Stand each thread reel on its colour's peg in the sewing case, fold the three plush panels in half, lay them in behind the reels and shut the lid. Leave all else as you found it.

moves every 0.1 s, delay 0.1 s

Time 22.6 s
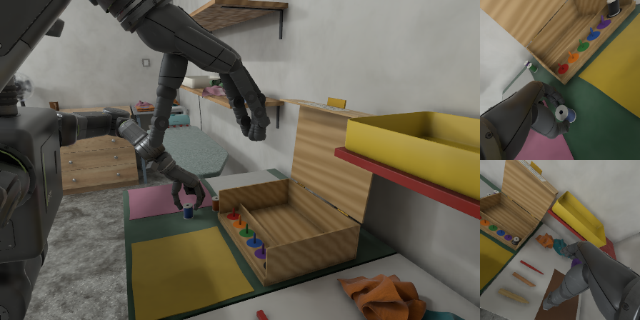C518 R490520338500600500593500537096t515488623i521606624m504606625r487607622l472604602e447524275 L459611468501600500401500488033t515478624i524431626m506431625r490460566l478461559e384553527

Lt500496500i500506500m500505500
Li500506500m500505500
Lt500499500i500501499m500501499
L500493500t501494499i499502499m500502499r500500499
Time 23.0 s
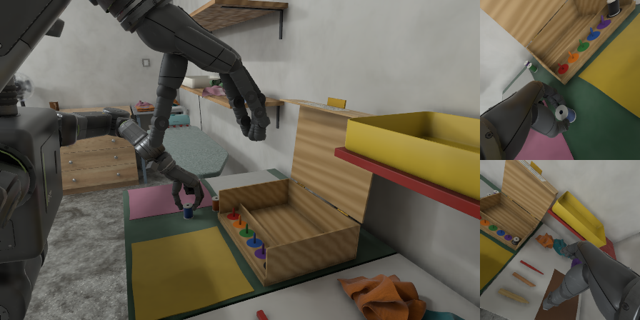C518 R490520338500600500593500537096t515488623i521606624m504606625r487607622l472604602e447524275 L459611468501600500401501488026t515477624i524436626m506436626r490460566l478461559e384553527

L500482500t501489498i499504498m500503498r500500497l501500497
L502473498t501488497i499506498m500505498
L505470496r500500497
L511472490t501489498i499507499m500506499r500500497l501500498e520485496
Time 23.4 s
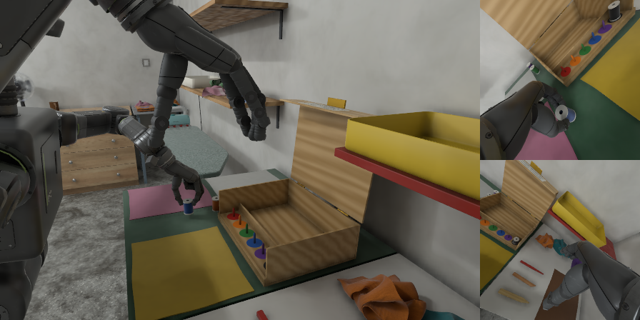C518 R490520338500600500593500537096t515488623i521606624m504606625r487607622l472604602e447524275 L459605468501600500401501488025t515475624i524436625m506436625r490460564l479461557e384551527

L519476483500499500500m500506498r500500497l501500498
L526481474500498501500r500500497l500500498
L532485467500498501500i499506498r500500497l500500498
L534488464500498500500
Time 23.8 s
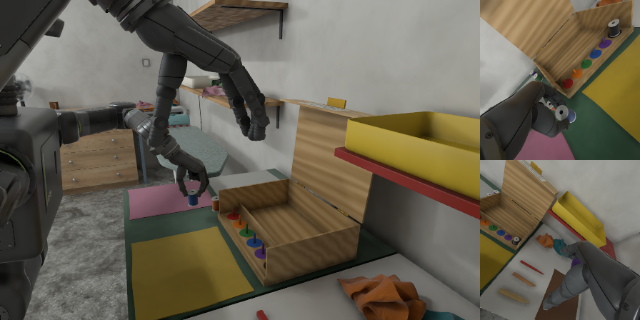C518 R490520338500600500593500537096t515488623i521606624m504606625r487607622l472604602e447524275 L466596461500600500401500487024t515476624i524437626m507437625r490460560l479461555e396547524

L535491464t501488497m499505498r500499498l500499498
L534495466500498500500e546496471
L533498470500497500500e541496470
L533499472500497499500r499499498l500499499e536498470
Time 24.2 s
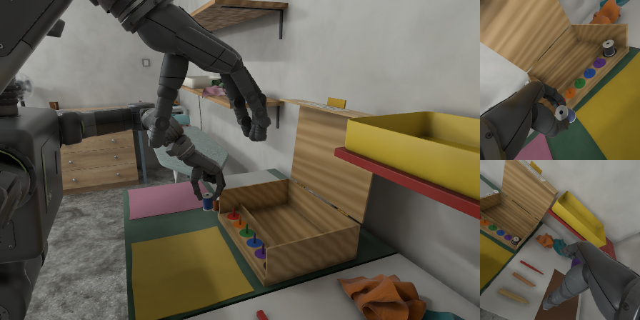C518 R490520338500600500593500537096t515488623i521606624m504606625r487607622l472604602e447523275 L479593446499600500401499484024t515476624i524437625m506437625r491459558l479460552e416545512

L534500472500497499500e533501469
L534500473500498499500e531501467
L535500474500498499500r500498499l500499499e529501466
L535501478500497499500e525502468
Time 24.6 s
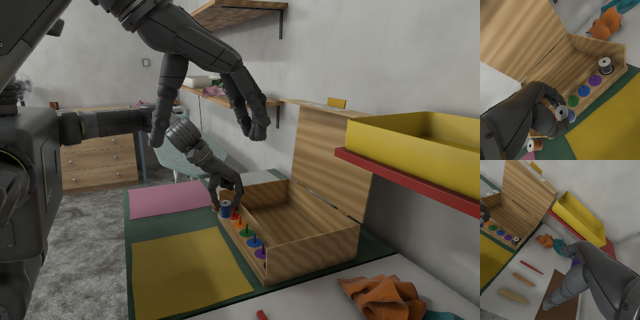C518 R490520338500600500593500537096t515488623i521606624m504606625r487607622l472604602e447523275 L491593435499600500402499481024t515476624i524436625m506437625r490458556l478459551e429545499

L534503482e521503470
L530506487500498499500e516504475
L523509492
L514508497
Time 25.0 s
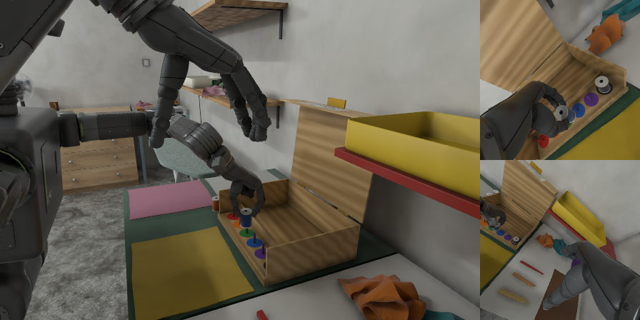C518 R491520338500600500593500537096t515488623i521606624m504606625r487607622l472604602e447523275 L506595425499600500403499477024t515476624i524436625m506437625r490457556l478458550e438546486

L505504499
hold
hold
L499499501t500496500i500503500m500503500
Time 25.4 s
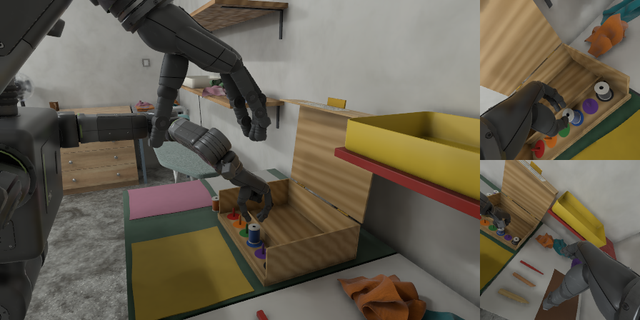C518 R490520338500600500593500537096t515488623i521606624m504606625r487607622l472604602e447523275 L510597424500600500403500477012t516467622i523441624m506441624r490457556l478458550e439547483

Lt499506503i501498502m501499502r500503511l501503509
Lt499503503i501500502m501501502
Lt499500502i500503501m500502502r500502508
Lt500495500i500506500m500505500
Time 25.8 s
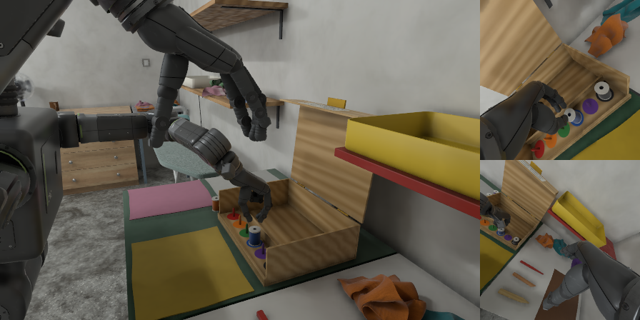C518 R490520338500600500593500537096t515488623i521606624m504606625r487607622l472604602e447523275 L510597424500600500403500477012t515469624i524441626m506441625r490460564l479461557e439548484

Lt500494500i500507500m500506500
L498498501t500499500i500501500m500498500
L495491505t500506500i500487500m500490500
L491483510t500513500i500484499m500484500
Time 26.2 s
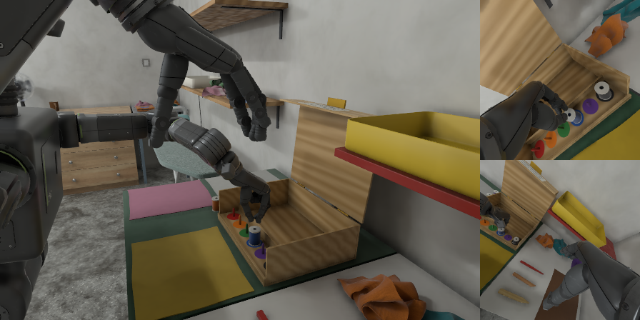C518 R490520338500600500593500537096t515488623i521606624m504606625r487607622l472604602e447523275 L510597424500600500403500477002t515463625i524447626m506447626r490460566l479461559e439548484

L486477518t500516500i500481499m500482500
L481477523t500516500i500484499m500484500
L477480529500501500500e480488529
L475484532m500496500
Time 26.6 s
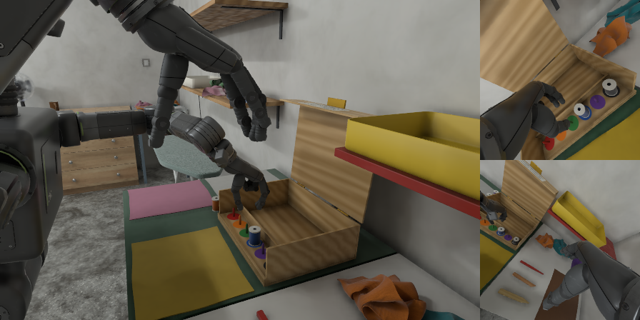C518 R490520338500600500593500537096t515488623i521606624m504606625r487607622l472604602e447523275 L506590431500600500403500477039t515480625i524426626m506425626r490460566l479461559e435544491

L474487535500501500500
L473489536500501500500
L473492538
L474493539500501501500e464497530
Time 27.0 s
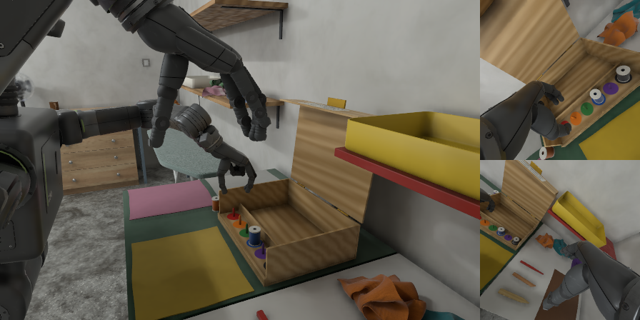C518 R490520338500600500593500537096t515488623i521606624m504606625r487607622l472604602e447523275 L496584444501600500402501478049t515485625i524422626m506421626r490460566l479461559e425542504

L476495540500502501500e463497527
L478497539e464499524
L479503541500501500500e462504523
L481510542500502500500e460507521
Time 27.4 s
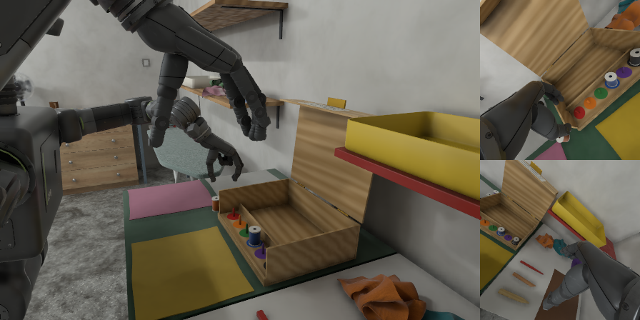C518 R490520338500600500593500537096t515488623i521606624m504606625r487607622l472604602e447523275 L488583461501600500402501480049t515485625i524422626m506421626r490460566l479461559e411541516

L484517540500502500500
L486524535500502500500
L490531525500502500500
L494537515
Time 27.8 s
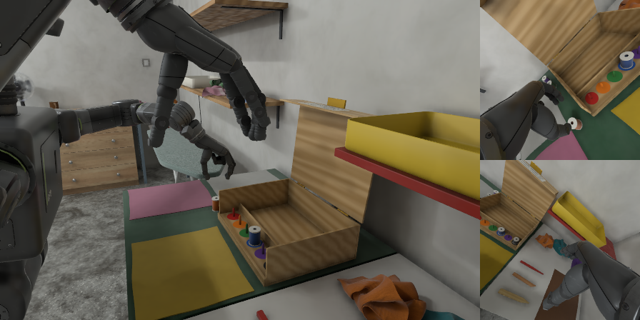C518 R490520338500600500593500537096t515488623i521606624m504606625r487607622l472604602e447523275 L482589476501600500402501483049t515485625i524422626m506421626r490460566l479461559e396545523

L497541507
L498543503e498516499
L499536501
L500526500
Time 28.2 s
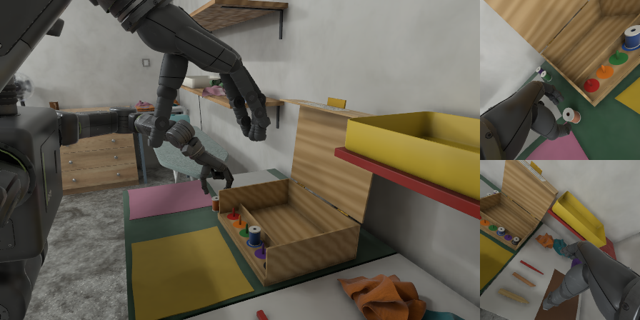C518 R490520338500600500593500537096t515488623i521606624m504606625r487607622l472604602e447523275 L480605481500600500401500484049t515485625i524422626m506421626r490460566l479461559e392552524

L500514500
hold
hold
hold
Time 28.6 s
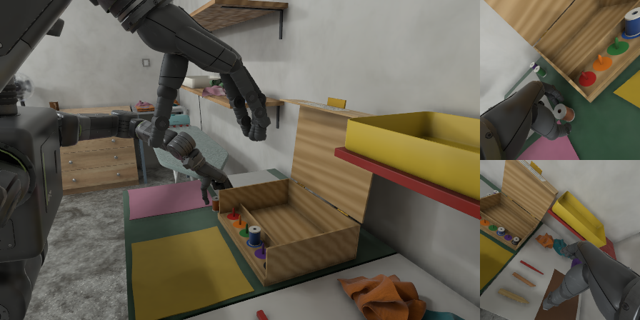C518 R490520338500600500593500537096t515488623i521606624m504606625r487607622l472604602e447523275 L481613481500600500401500484049t515485625i524422626m506421626r490460566l479461559e393555524

Lt500494500i500505500m500505500
L499499501t500493500
Lt500494500i500505500m500505500
Lt500495500i500506500m500506500
Lt500496500i500505500m500505500
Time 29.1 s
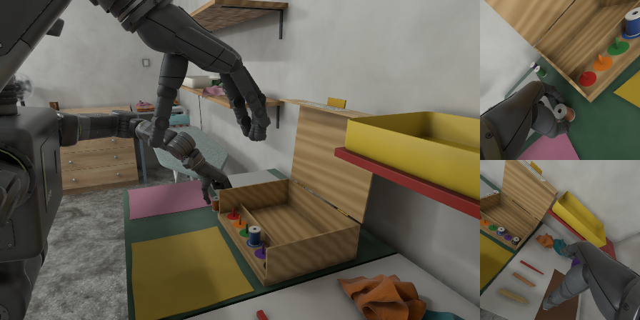C518 R490520338500600500593500537096t515488623i521606624m504606625r487607622l472604602e447523275 L481613481501600500401501484038t515479625i524426626m506426626r490460566l479461559e392555524

L499499500t500495500i500506500m500506500
Lt500495500i500506500m500506500
Lt500495500i500506500m500506500
Lt500498499i500502499m500501499
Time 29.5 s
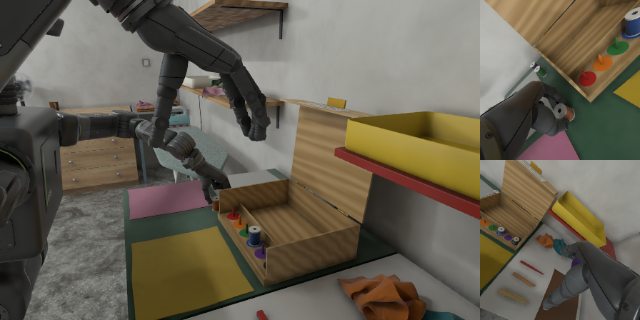C518 R490520338500600500593500537096t515488623i521606624m504606625r487607622l472604602e447523275 L480613481501600500401501484027t515475625i524433626m506433626r490460566l479461559e392555524

Lt500493498i499503499m500502499r500500499l500500499
Lt501488497i499504499m500504498r500500497l500500498
Lt501486497i499506499m500505498l501500497
Lt501488497i499507498r500500497
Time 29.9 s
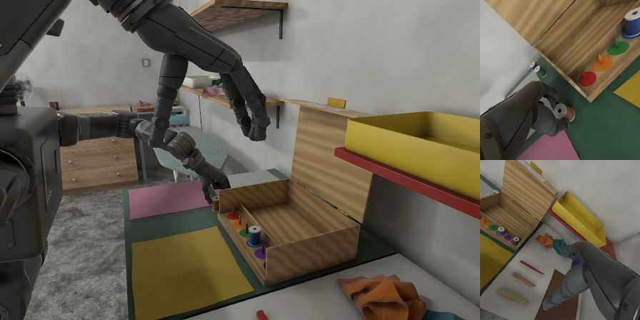C518 R490520338500600500593500537096t515488623i521606624m504606625r487607622l472604602e447523275 L480613481501600500401501484026t515474624i524433626m507434626r490460565l479461558e392555524

Lt501488497m499506498r500500497l501499497
Lr500500497
Lr500500497l500500498
Lr500500497l500500498
